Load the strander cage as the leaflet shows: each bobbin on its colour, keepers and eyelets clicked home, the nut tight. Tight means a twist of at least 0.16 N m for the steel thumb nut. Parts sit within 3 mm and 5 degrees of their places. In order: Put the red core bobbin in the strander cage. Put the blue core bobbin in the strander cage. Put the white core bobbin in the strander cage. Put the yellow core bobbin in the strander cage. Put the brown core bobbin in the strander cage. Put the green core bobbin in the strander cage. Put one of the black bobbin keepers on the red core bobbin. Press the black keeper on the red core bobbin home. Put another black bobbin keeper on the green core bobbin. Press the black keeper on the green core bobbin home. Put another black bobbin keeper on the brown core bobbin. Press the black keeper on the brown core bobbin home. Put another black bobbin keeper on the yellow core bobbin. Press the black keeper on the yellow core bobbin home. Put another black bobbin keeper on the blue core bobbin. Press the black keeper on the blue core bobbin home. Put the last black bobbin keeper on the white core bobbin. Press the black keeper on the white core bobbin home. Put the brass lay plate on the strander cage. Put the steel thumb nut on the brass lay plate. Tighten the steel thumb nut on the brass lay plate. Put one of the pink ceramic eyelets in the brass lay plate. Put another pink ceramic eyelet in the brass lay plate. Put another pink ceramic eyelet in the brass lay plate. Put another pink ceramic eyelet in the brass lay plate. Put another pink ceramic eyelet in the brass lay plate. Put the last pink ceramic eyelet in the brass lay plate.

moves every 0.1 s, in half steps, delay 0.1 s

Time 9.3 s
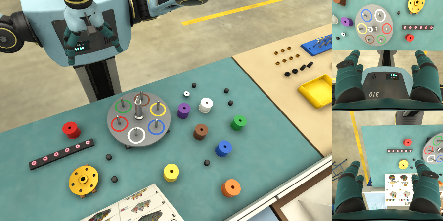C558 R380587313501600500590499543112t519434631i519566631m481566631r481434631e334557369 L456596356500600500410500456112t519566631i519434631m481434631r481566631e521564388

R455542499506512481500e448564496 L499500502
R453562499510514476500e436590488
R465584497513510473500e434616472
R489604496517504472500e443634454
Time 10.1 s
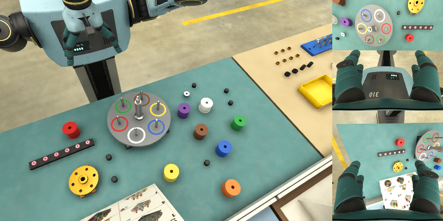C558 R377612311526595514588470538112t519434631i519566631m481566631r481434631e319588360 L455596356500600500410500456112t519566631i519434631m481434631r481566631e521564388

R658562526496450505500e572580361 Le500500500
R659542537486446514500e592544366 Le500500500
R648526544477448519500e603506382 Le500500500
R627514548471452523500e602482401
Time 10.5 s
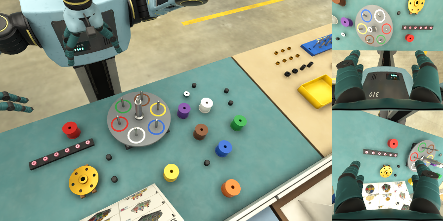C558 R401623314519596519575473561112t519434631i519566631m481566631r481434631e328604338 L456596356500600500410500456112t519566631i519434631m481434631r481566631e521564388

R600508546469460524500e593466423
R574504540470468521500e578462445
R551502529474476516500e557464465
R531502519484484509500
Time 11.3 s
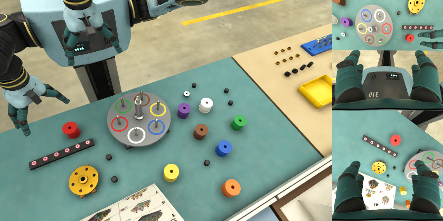C558 R419625322500600500558500582112t519434631i519566631m481566631r481434631e349597321 L455596356500600500410500456112t519566631i519434631m481434631r481566631e521563388

hold
hold
hold
R502498505
R502498507
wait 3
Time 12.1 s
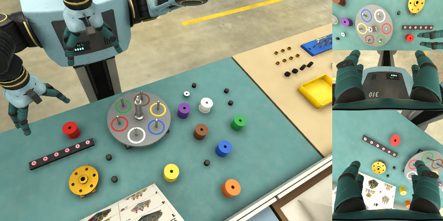C558 R420624322500600500558500582112t519434631i519566631m481566631r481434631e349597321 L455596356500600500410500456112t519566631i519434631m481434631r481566631e521563388

R499516508501500503500t500502500i500498500m500498500r500502500 L520510499t500498500i500502500m500502500r500497500
R498536516503500503500t500512500i500488500m500488500r500512500 L540522492t500488500i500512500m500512500r500488500
R496566526505498509500 L571542483t500488500i500512500m500512500r500488500
R494590536508498512500t500511500i500489500m500489500r500511500 L596556474t500489500i500511500m500511500r500489500
R491608544509498514500t500511499i500490499m500490499r500510499 L615568470t500489500i500511500m500511500r500489500
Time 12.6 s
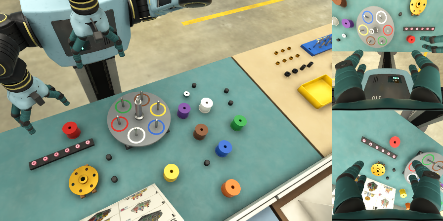C558 R419629324498600501558500582097t519444632i519557632m481557632r481443632e348599321 L460599354500600500410500456097t519556631i519443632m481443632r481557631e525566389

R490618548511498515500t500511500i500489500m500489500r500511500 L624574470t500489500i500511500m500511500r500489500
R488622551511498515500t500511500i500489500m500489500r500511500 L627576468t500489500i500511500m500511500r500489500
R486624551511498515500t500505500i500490500m500490500r500510500 L627576468t500501500i500500499m500500499r500500499
R488622547510498517500t500505500i500496500m500496500r500504500e516542493 L627576467t500494500i500510500m500510500r500490500
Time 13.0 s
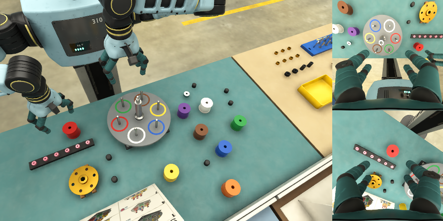C558 R417648331490599507557500582072t519457631i519545631m481545631r481455631e348605321 L479610349499600500410500456072t519543631i519455631m481455631r481545631e538576394

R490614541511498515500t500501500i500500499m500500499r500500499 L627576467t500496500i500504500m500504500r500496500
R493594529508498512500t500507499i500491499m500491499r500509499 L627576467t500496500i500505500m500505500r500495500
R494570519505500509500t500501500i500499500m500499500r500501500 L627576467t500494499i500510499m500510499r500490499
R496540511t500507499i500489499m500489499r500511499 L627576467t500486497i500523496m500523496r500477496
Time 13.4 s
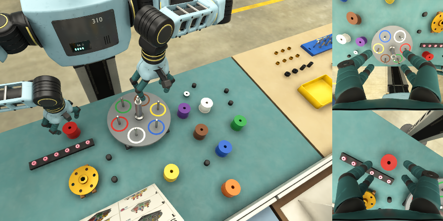C558 R416666337481597513556500583062t519461631i519540631m481540631r481460631e351612320 L499623343499600501410499456063t519539631i519460631m481460631r481540631e547585400

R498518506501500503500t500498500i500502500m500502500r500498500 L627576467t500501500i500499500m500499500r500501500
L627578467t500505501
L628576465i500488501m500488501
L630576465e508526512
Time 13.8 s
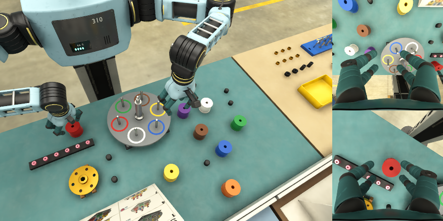C558 R415672339479597514556500583057t519463631i519536631m481536631r481464631e351614320 L519635337499600501410499456052t519536631i519467631m481467631r481533631e551593405

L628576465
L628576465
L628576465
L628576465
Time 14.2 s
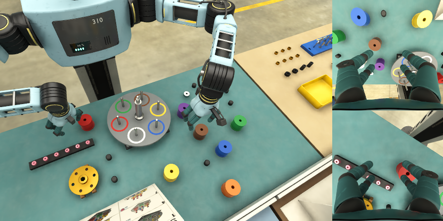C558 R415672338479597514556500583061t519462631i519538631m481539631r481462631e352615320 L540647331499600501410499456060t519538631i519462631m481462631r481538631e552597406

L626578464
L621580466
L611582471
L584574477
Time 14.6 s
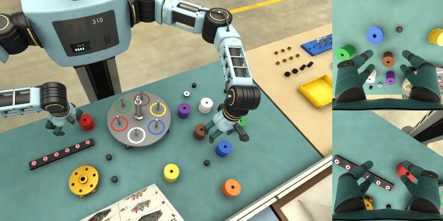C558 R415672338479597514556500583061t519462631i519539631m481539631r481461631e352615320 L560660325498600501410499456060t519538631i519462631m481462631r481538631e550603400

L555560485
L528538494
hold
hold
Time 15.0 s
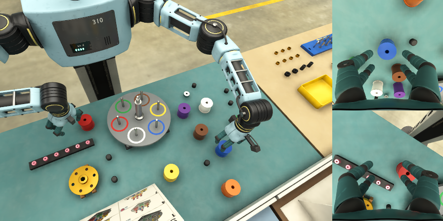C558 R415672338478597514556500583061t519462631i519539631m481539631r481461631e352615320 L571671322499600501410500456060t519538631i519462631m481462631r481538631e546608394

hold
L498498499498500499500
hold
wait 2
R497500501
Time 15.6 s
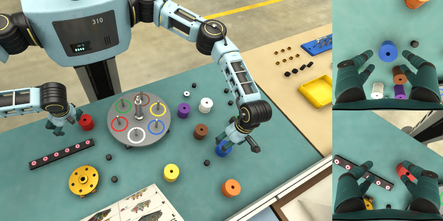C558 R415672338479597514556500583061t519462631i519539631m481539631r481461631e351615320 L572672322500600500410500456060t519538631i519462631m481462631r481538631e546608394

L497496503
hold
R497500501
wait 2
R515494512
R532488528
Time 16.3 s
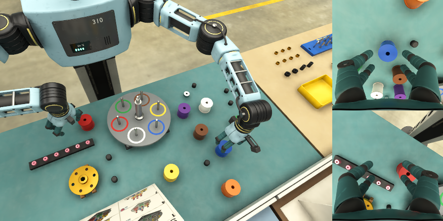C558 R415672338479597514556500583061t519462631i519539631m481539631r481461631e351615320 L572671322500600500410500456060t519538631i519462631m481462631r481538631e546608394

R557480546
R572478557
R564496551e581510474
R542516536e555508485
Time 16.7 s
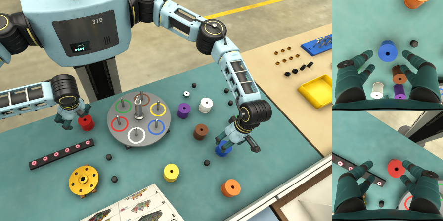C558 R424669345478597514556501583061t519462631i519539631m481539631r481461631e361616316 L572671322500600500410500456060t519538631i519462631m481462631r481538631e546608394

R519522518501500498500e526508495
hold
hold
hold
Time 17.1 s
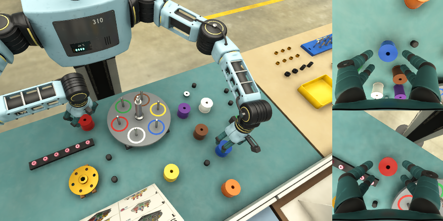C558 R428672348478597514556500583061t519462631i519539631m481539631r481461631e368617314 L572671322500600500410500456060t519538631i519462631m481462631r481538631e546608394

hold
R499520504
R499542504
R499556504
R497558503
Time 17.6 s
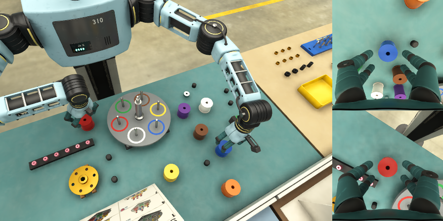C558 R428674348479597514556500583061t519462631i519539631m481539631r481461631e368618314 L572671322500600500410500456060t519538631i519462631m481462631r481538631e546608394

R499550502
R499536502t500506500i500494500m500494500r500506500
R499522502t500512500i500488500m500488500r500512500
R497512501t500512500i500488500m500488500r500512500
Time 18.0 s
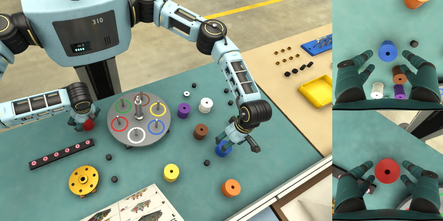C558 R428683348478597514556500583059t519463631i519538631m481538631r481462631e368622315 L572671322500600500410500456060t519538631i519462631m481462631r481538631e546608394

Rr500508500
R497500501t500504499i500493499m500493499r500507499
R499488502t500512496i500480494m500480494r500519494
R499472502t500520493i500468487m500468487r500531488
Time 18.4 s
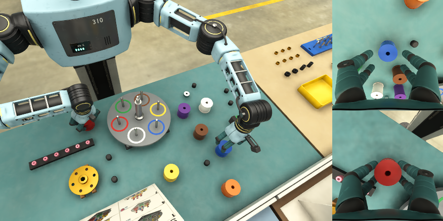C558 R428684348479597514556500583041t519472631i519529631m481529631r481472631e368623315 L572671322500600500410500456060t519538631i519462631m481462631r481538631e546608394

R499454502t500521493i500467487m500467487r500532487
R497446501i500468487m500468487r500531487
R497456501
hold
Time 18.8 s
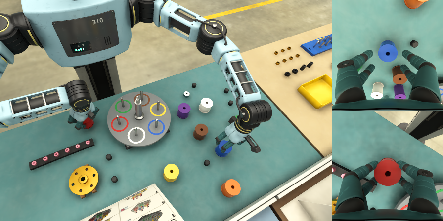C558 R428679348479597514556500583037t519474630i519527630m481527630r481474630e368620315 L572671322500600500410500456060t519538631i519462631m481462631r481538631e546608394

R499488502
hold
hold
hold
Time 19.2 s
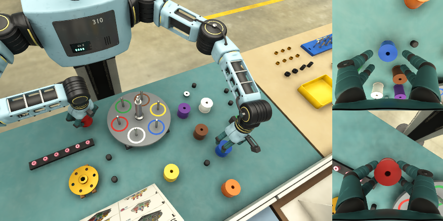C558 R428676348479597514556500583037t519474630i519527630m481527630r481474630e368619315 L572671322500600500410500456060t519538631i519462631m481462631r481538631e546608394

R508486501500494500500
R522470500500488500500
R543448500500480500500
R561430498500472500500e576454483
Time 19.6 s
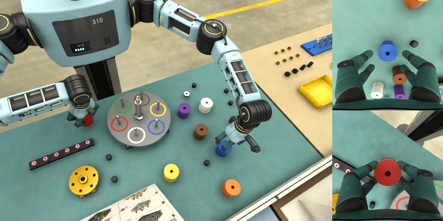C558 R430673348478597514553500585037t519474630i519527630m481527630r481474630e369619314 L572671322500600500410500456060t519538631i519462631m481462631r481538631e546608394

R575416495501464498500e591434487
R584410495501460498500e596414491
R592412491501458498500e601406501
R597420489501460498500e599408511
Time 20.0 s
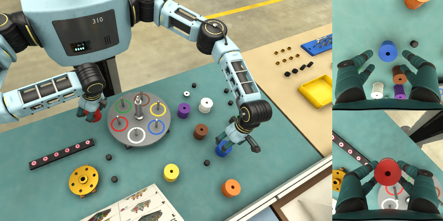C558 R442660347476597510535499594037t519474630i519527630m481527630r481474630e383610312 L572672322500600500410500456060t519538631i519462631m481462631r481538631e546608394

R601438489501460498500
R599458490499464497500e596452525
R580482493499470497500e577468524
R556502494499478497500e553478519
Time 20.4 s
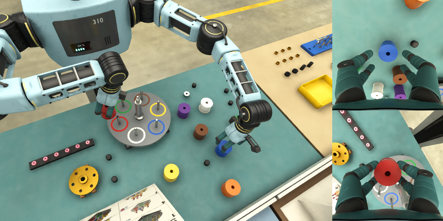C558 R458651345475597505514499599036t519474630i519527630m481527630r481474630e399598314 L572671322500600500410500456060t519538631i519462631m481462631r481538631e546608394

Re528488511
R512506498
hold
hold
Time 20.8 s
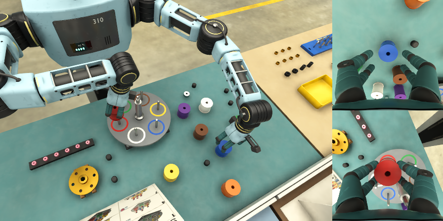C558 R464652344475597503507499600036t519474630i519527630m481527630r481474630e405595316 L572671322500600500410500456060t519538631i519462631m481462631r481538631e546608394

hold
R497508503499500497500
R496518505498500495500
R494526504
R495530502500500496500
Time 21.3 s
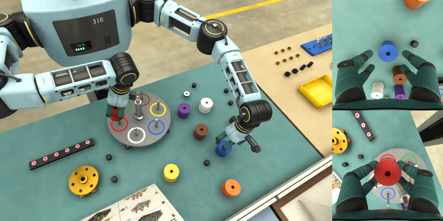C558 R464654344476597502507500600036t519474630i519527630m481527630r481474630e405595316 L572672322500600500410500456060t519538631i519462631m481462631r481538631e546608394

R497540501
R497550501
R497560501
R497562501
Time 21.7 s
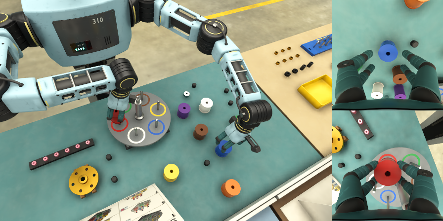C558 R464660344478597502507499600036t519474630i519527630m481527630r481474630e405598316 L572671322500600500410500456060t519538631i519462631m481462631r481538631e546608394

R497556501
R497544501
R497530501
R497518501
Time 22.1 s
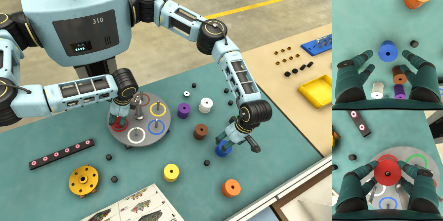C558 R464669344478597502507499600036t519474630i519527630m481527630r481474630e406603316 L572672322500600500410500456060t519538631i519462631m481462631r481538631e546608394

hold
hold
hold
hold
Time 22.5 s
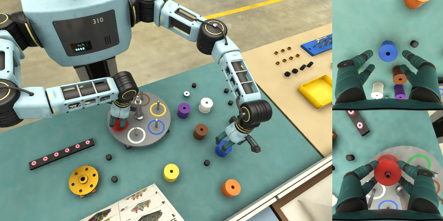C558 R464672344478598502507500600036t519474630i519527630m481527630r481474630e406604316 L572671322500600500410500456060t519538631i519462631m481462631r481538631e546608394

hold
R496500500
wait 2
Rt499514496i501476492m501476492r501524492 L495518502
R496498500t500505499i500491498m500491498r500508498 L493540502
Rt500499500i500501500m500501500r500499500 L493556502
R497496501t500497500i500503500m500503500r500497500 L495560502
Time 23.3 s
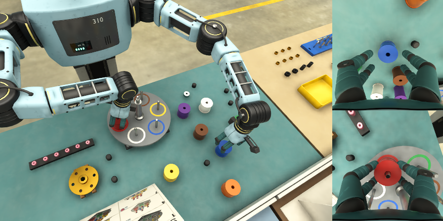C558 R464672344478598502507500600037t519474630i519527630m481527631r481474630e406604316 L572674322500600500410500456060t519538631i519462631m481462631r481538631e546609394

R496478500t500495500i500505500m500505500r500495500 L495550502
R498458495t499491500i500509500m500509500r500490500 L497536503t500494500i500506500m500506500r500494500
R500438468500500496500t499492501m500508500 L497520503t500488500i500512500m500512500r500488500
R503432432499500491500t499504501i500496501m500496501r500504501 L497510503t500488500i500512500m500512500r500488500
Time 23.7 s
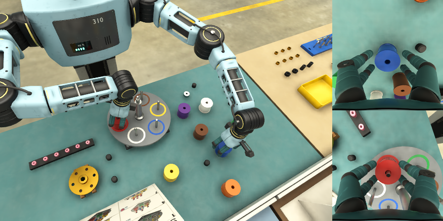C558 R464669344478598502507500600048t519468630i519532631m481533631r481468631e405603315 L572683322500600500410500456058t519537631i519462631m481462631r481538631e545613392

R507450395499500487500t500511501i500489501m500489501r500509501 Lt500496500i500504500m500505500r500495500
R512476371500500485500t500503500i500495500m500495500r500505500 L497498501t500494498i500510498m500510498r500490498
R518506363498500484500t500510498i500483496m500482496r500517496 L497486501t500485495i500523493m500521493r500479493
R521530360498500484500t500503499i500495499m500495499r500505499 L497472501t500478492i500534487m500532487r500468487
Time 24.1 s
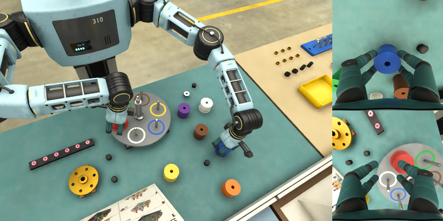C558 R465661330484599502507499600040t519472631i519528631m481529631r481471631e399599314 L571684322500600500410500456042t519528631i519470631m481472631r481528631e544614392

R516548362496500483500t500512498i500483496m500484496r500516496 L497452501t500478492i500535485m500532486r500468486
R509558364496500483500t500499501i500503501m500504501r500497501 L497444503r500469487
R498566370495500485500r500496502 L497452503t499482494i500531488m500528489r500473489
R491572380495500485500i500508502 L495470502t499480493i500534486m500531487r500469487
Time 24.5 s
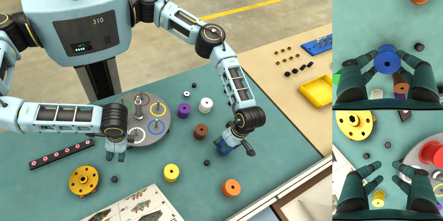C558 R469667308492600502507498600020t519480630i519517629m481517629r481483629e397603313 L572679322500600500410500456037t519526630i519472631m481474630r481526630e545611394

R489568409494500487500 L497486503500498500500
R491560442m500501501
R494540472
hold
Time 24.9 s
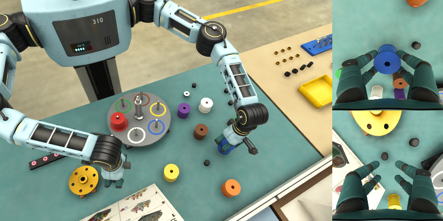C558 R468678292499600501507499600032t519475631i519524631m481524631r481476631e396609313 L572676322500600500410500456037t519526630i519472631m481474630r481526630e546610394

hold
hold
hold
hold
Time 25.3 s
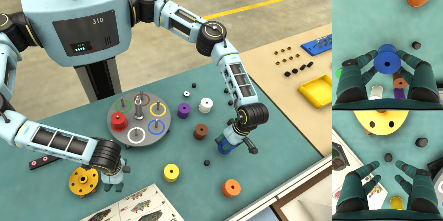C558 R468680290500600500507500600033t519475631i519524631m481524631r481476631e396610313 L572676322500600500410500456037t519526630i519472631m481474630r481526630e546610394

hold
hold
L494496504
hold
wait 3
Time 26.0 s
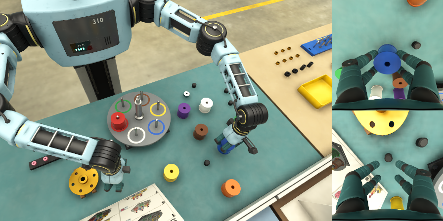C558 R468680290500600500507500600033t519475631i519524631m481524631r481476631e396610313 L571676322500600500410500456037t519526630i519472631m481474630r481526630e546610394

L481484505
L461470511
L432450518
L408436526
L389426529
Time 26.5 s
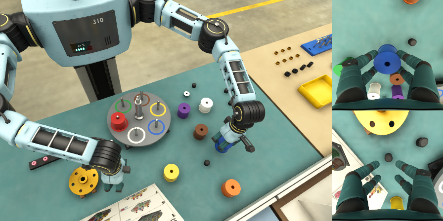C558 R468681290500600500507500600033t519475631i519524631m481524631r481476631e396610313 L567672323500600500410500456037t519526630i519472631m481474630r481526630e548608398

L377424533i501535485m501531487
L370428535502502501500
L368436536
L364444539e502474507
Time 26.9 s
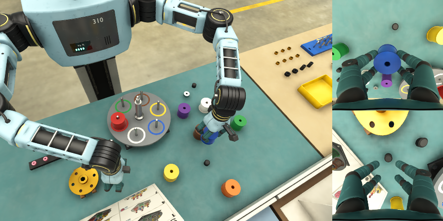C558 R468680290500600500507500600033t519475631i519524631m481524631r481476631e396610313 L549661327501600499410500456037t519526630i519472631m481474630r481526630e552603405

L361452542502500501500e498478499
L358460545e495480491
L357468546e491482484
L361476546
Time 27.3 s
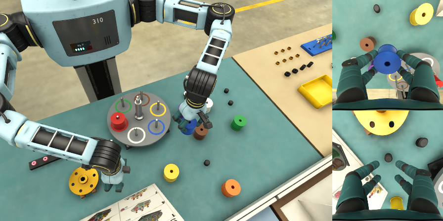C558 R468681290500600500507500600033t519475631i519524631m481524631r481476631e396610313 L528653333501600499410501456037t519526630i519472631m481474630r481526630e552599406

L368486545
R497500501 L393498537
L422508527
L455508516
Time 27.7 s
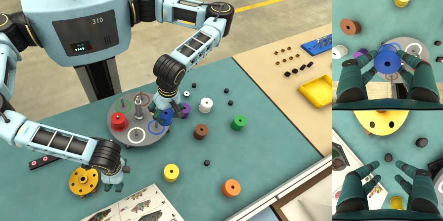C558 R468680290500600500507500600033t519475631i519524631m481524631r481476631e396610313 L507651340502600499410501456037t519526630i519472631m481475630r481525630e550597403

L477504508
L490500504
hold
L497498503
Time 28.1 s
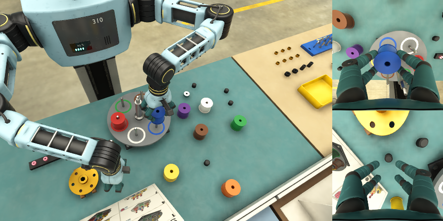C558 R468681290500600500507500600033t519475631i519524631m481524631r481476631e396611313 L502652342501600500410501456037t519526630i519472631m481475630r481525630e550598401

Li501535484m501530487r501470487
hold
Li501535484m501530487r501470487
L499498502i501534485m501530487r501470487
Li501534485m501530487r501470487
L500498500i501534485m501530487r501470487
Lt499480494i501535485m501530488r501470488
L499498502i501535485m501530488r501470488
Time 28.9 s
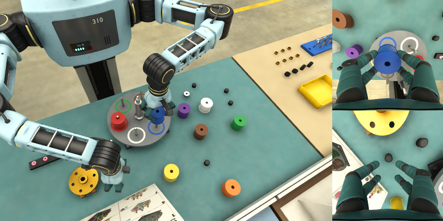C558 R468681290500600500507500600033t519475631i519524631m481524631r481476631e396611313 L502652342501600500410500456037t519526630i519472631m481475630r481525630e550598401

Li501534485m501530487r501470487
Li501535484m501530487r501470487
Li501535484m501530487r501470487
L497502503i501535484m502530487r502470487
L497510503498500499500i502534484m502530487r502470487
L497520503i502534485m502530487r502470487
L499526504i502534485m502530487r502470487
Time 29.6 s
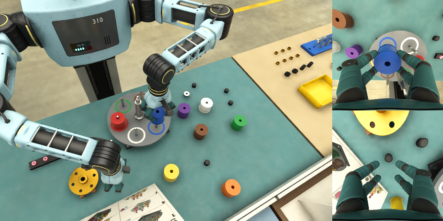C558 R468681290500600500507500600033t519475631i519524631m481524631r481476631e396611313 L502653342501600500410500456037t519526630i519472630m481475630r481526630e550598401

L499534504i502534485m502530487r502470487
L499544504i502534485m502530487r502470487
L497554503i502534485m502530488r502470488
L497562501i502534485m502530488r502470488
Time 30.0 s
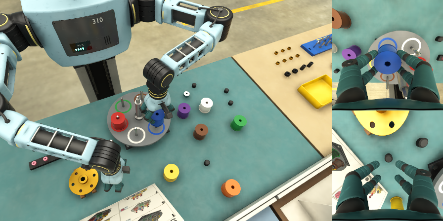C558 R468681290500600500507500600033t519475631i519524631m481524631r481476631e396611313 L502659342501600499410500456037t520526630i519472630m481475630r481526630e550600401

L499560502i502534485m502530487r502470487
L499550502i502534484m502530487r502470487
L499536502i502534485m502530488r502470488
L499524502i502534485m502529488r502470488
